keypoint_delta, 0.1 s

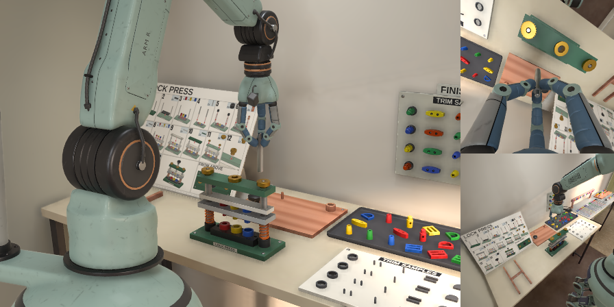R 56 376 1299, 1 100 2, -77 0 64, 8, tips 0 -11 146, 11 6 146, -11 6 146. Base. Camera 610, -1 30 95, 100 3 0

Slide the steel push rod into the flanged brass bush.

R464478475495500503507500493t500512494i486491491m516491491
